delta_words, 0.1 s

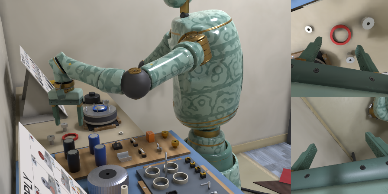R 241 576 1898, 2 100 1, 0 1 -100, 110. L -289 443 1046, 1 100 0, -99 1 14, 76. Base. Camera 1328, -1 32 95, 100 3 0

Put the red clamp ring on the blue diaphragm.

R right 0 L left 2 down 17 near 2 tipaway 0 B500500500
